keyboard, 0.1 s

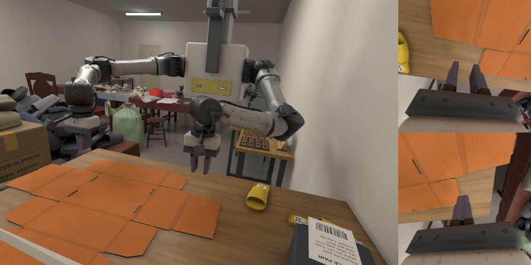R -368 276 641, 0 100 0, -97 0 25, 0. L 26 276 538, 1 100 0, -96 1 27, 26. Base. Camera 351, 2 30 95, 100 -8 0

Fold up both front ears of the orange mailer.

L> a9 f1 w3 x26
